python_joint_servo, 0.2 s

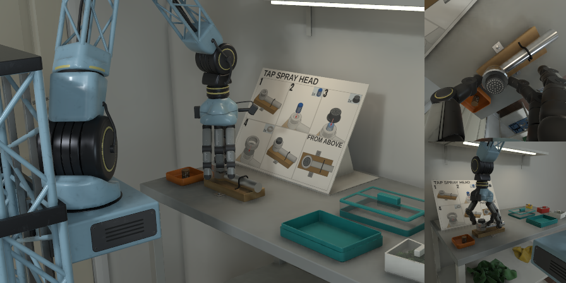R joints -49 23 -28 123 18 37 135, 539 219 74, 0 0 -100, -60 -80 0, 52, tips 0 -39 176, 30 97 176, 0 36 178, -30 97 176. Torso joints 469. Camera -428 -1311 628, 51 82 -27, 84 -54 -5
arm.servo_j([-0.848, 0.410, -0.493, 2.145, 0.317, 0.652, 2.350])
arm.gripper.move(0.052)
arm.move_thumb(0.000, -0.039, 0.176)
arm.move_index(0.030, 0.097, 0.176)
arm.move_middle(0.000, 0.036, 0.178)
arm.move_ring(-0.030, 0.097, 0.176)
torso.move(0.469)

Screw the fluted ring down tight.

arm.servo_j([-0.860, 0.412, -0.506, 2.147, 0.324, 0.652, 2.397])
arm.gripper.move(0.037)
arm.move_thumb(0.000, -0.018, 0.170)
arm.move_middle(0.000, 0.003, 0.167)
